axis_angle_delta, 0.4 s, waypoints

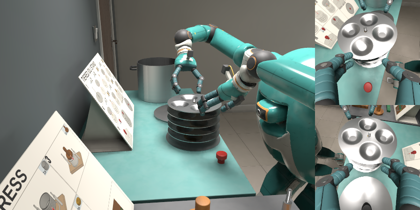R 401 -168 1037, 11 66 -74, 99 -2 13, 67, tips 0 -43 146, 12 42 146, -12 40 147. L 385 35 1033, 22 -65 -73, -97 -17 -15, 67, tips 0 43 145, 12 -42 146, -12 -41 147. Base. Camera 726 768 1356, -20 -91 -36, -98 22 -2

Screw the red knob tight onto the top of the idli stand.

right position: 0.1 -1.5 2.1; rotation: -0.36 -0.21 0.91 0.1; gripper: 6.8; thumb: 0.0 0.0 0.0; index: 0.0 0.0 0.0; middle: 0.0 0.1 0.0
left position: -0.1 1.5 2.0; rotation: 0.22 0.07 -0.97 0.1; gripper: 6.7; thumb: 0.0 0.0 0.0; index: 0.0 -0.1 0.0; middle: 0.0 -0.1 0.0
